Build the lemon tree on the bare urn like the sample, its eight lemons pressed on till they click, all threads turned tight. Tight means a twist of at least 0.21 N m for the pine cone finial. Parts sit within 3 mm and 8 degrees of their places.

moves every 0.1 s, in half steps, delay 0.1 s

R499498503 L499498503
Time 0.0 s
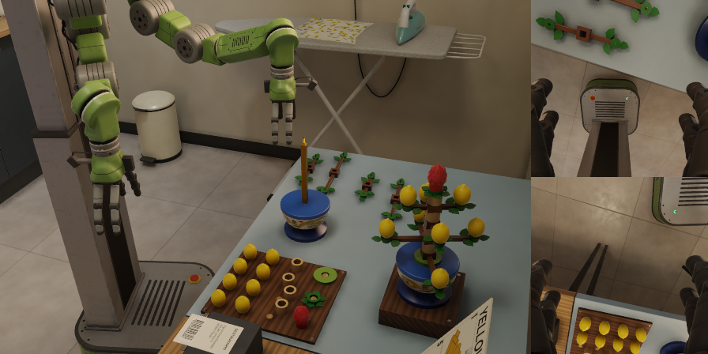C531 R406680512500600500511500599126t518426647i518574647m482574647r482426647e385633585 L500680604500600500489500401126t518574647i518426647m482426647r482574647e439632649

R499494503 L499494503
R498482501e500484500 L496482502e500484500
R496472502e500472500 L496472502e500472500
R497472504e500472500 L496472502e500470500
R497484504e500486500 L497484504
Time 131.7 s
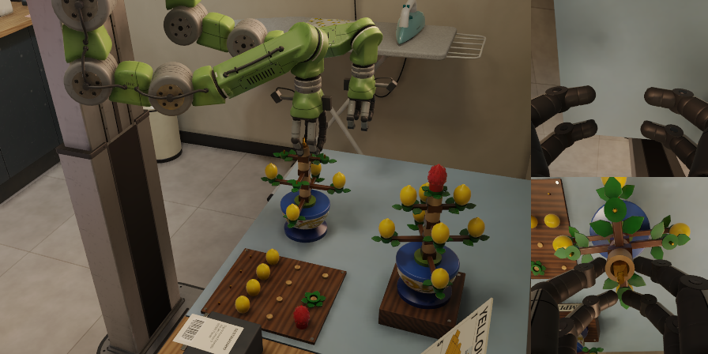C531 R515665546503600498540500592023t519481647i518521647m482510644r482490643e438623543 L554684609500600500469500405042t518529631i518471631m482471631r482529631e478624625

Rt500499500i500501500m500502500r500498500
Rt500498500i500502500m500503500r500497500
Rt500497500i500502500m500503500r500497500
Rt500495500i500505500m500508501r500492501
R499494499t500492500i500508500m500514502r500486502
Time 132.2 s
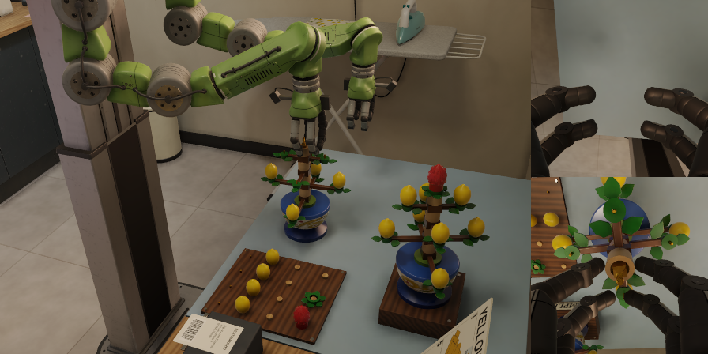C531 R515665547504600498540500592030t519478647i518523647m482513644r482487644e437623543 L554684609500600500469500405042t518529631i518471631m482471631r482529631e478624625

R497472497i500505499m500513502r500487502
R499450493500502500500t500504499i500495499m500504502r500496502
R505454476500510500500i500492499m500495500r500505500
R509474455500520500500t500502500i500499500m500500501r500500501
R515500435500530500500t500499500i500500501m500501500r500499500
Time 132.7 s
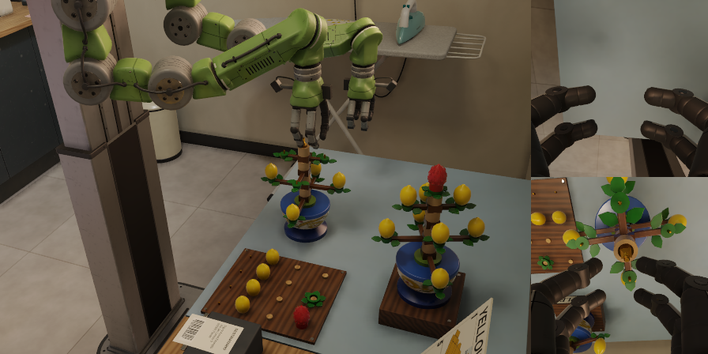C531 R516657543504600498544500590030t519477646i518523646m482521646r482478646e439619543 L553684609500600500469500405042t518529631i518471631m482471631r482529631e478624625

R518520424501534501500t500503499i500495499m500496499r500504499
R511532422501536501500t500502500i500498500m500499500r500501500
R498538429500536500500t500502500i500497499m500497500r500503500
R484544440500536500500t500505499i500492498m500493498r500507498
R471544453501536499500t500500501i500501501m500501501r500499501
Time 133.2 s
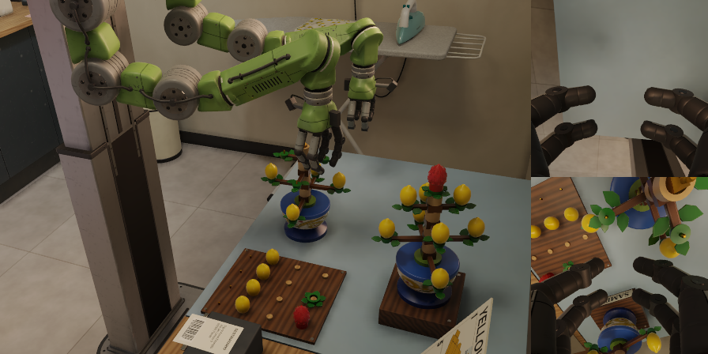C531 R519665524502600498571500571026t519478646i518521646m482520646r482480646e443622536 L554684609500600500469500405042t518529631i518471631m482471631r482529631e478624625

R458548460501536499500t500499501r500497501
R451554464500536500500i500504501
R447558465500536500500
R444560468500536500500m500501500
R441560471501536501500
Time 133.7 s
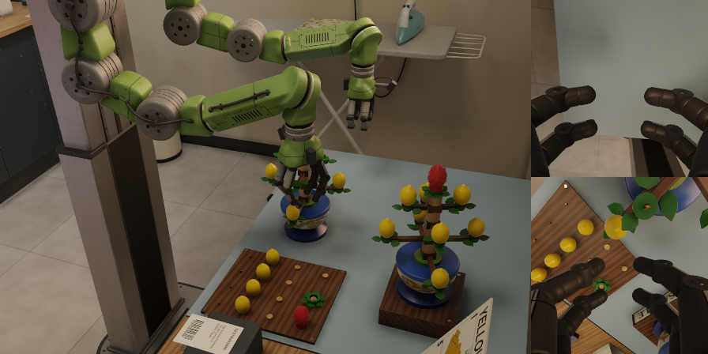C531 R507679513502600499590499543027t519479647i518522647m482521647r482479646e434632533 L553684609500600500469500405042t518529631i518471631m482471631r482529631e478624625

R441560471501536501500
R443560469500536500500e453526503
R443560469500536500500e455520505
R441560471501536501500
R445558472501534501500
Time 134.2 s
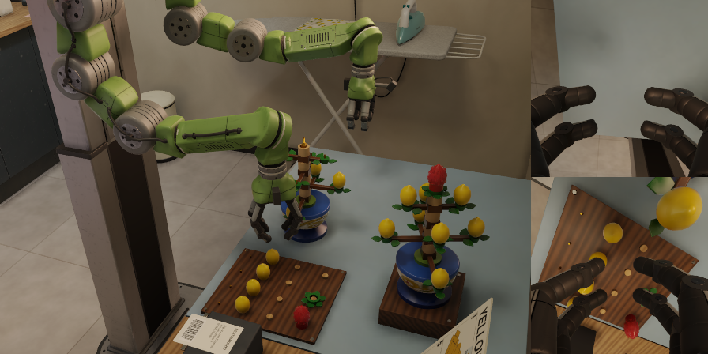C531 R491696505501600500600499510027t519479647i518522647m482522647r482478646e421641534 L553684609500600500469500405042t518529631i518471631m482471631r482529631e478624625

R461552479500524500500
R475542488500512500500
R487524496500504500500
hold
hold
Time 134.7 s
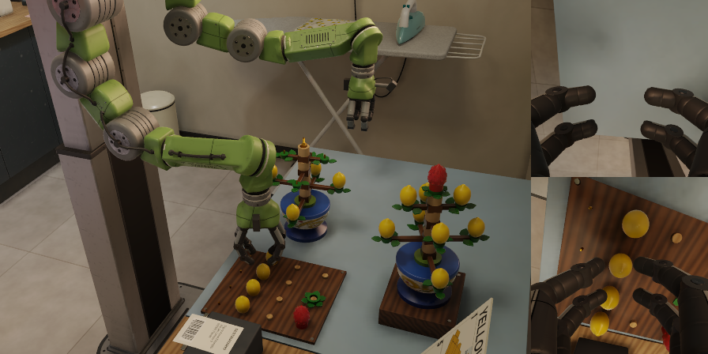C531 R484707501500600500600500494027t519479647i518522647m482522647r482478646e414645535 L554684609500600500469500405042t518529631i518471631m482471631r482529631e478624625

hold
hold
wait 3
R500518500
R500536500
R499540499
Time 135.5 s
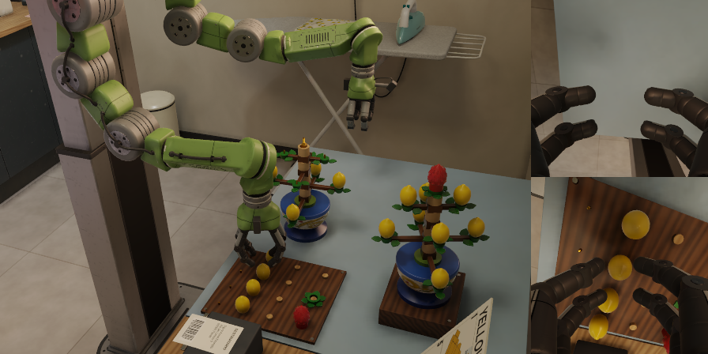C531 R484710501500600500600500494027t519479647i518522647m482522647r482478646e414645535 L553684609500600500469500405042t518529631i518471631m482471631r482529631e478624625

R499536499t500503500i500497500m500497500r500502500
R499528499t500505500i500495500m500495500r500505500
R499520501t500505500m500495500
Rt500505500i500495500m500495500r500505500
Rt500505500i500495500m500494500r500505500
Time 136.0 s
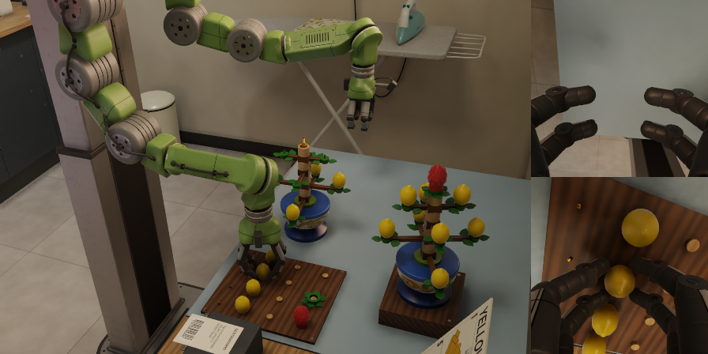C531 R484718501500600500600500494018t519484647i518517647m482517647r482483646e415647535 L554684609500600500469500405042t518529631i518471631m482471631r482529631e478624625

Rt500505500i500495500m500495500r500505500
Rt500504500i500495500m500495500r500505500
Rt500501499i500499499m500497499r500501499
R497500500t500504498i500494498m500492497r500506498
R497500500499502501500t500507497i500491496m500489495r500510496
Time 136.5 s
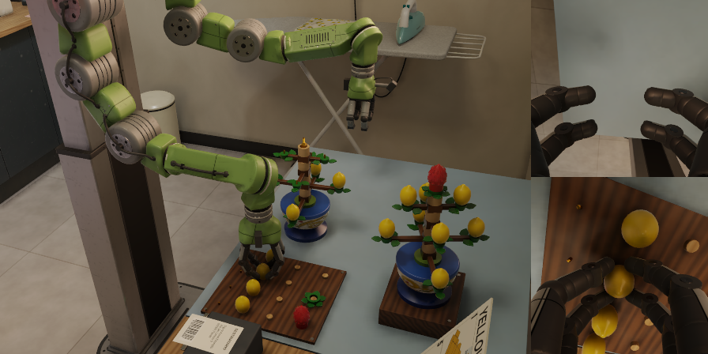C531 R484718501500600500600500494009t519488647i518513646m482513647r482486647e415647535 L553684609500600500469500405042t518529631i518471631m482471631r482529631e478624625

hold
R500498500500500500500
Rm500492497
Rt499503498i500496498m500496498r500505498
hold
